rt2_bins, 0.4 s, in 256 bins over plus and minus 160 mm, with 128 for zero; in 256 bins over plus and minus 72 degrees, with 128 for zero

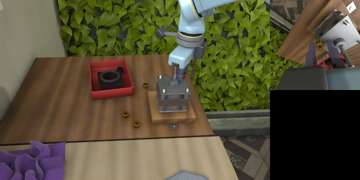R 445 -300 106, 0 0 -100, 58 81 0, 27. Camera 618 214 463, -5 -77 -63, -100 6 1

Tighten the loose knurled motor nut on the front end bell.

0 136 127 128 129 128 218 161
